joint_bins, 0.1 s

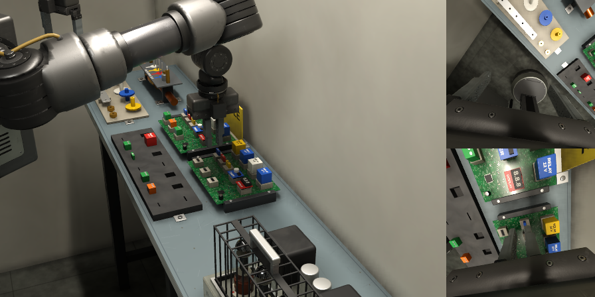R joints 101 24 -119 88 -66 11 -85, 573 -226 925, 0 0 -100, 86 -52 0, 16. L joints 122 28 -123 92 -72 28 151, 565 266 1086, 0 0 -100, 0 -100 0, 110. Torso joints 756. Base. Camera -451 -1056 1619, 69 54 -48, 61 -79 -2

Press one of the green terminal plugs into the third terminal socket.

128 129 132 144 127 122 142 70 128 128 128 128 128 128 128 255 128 128 128 128
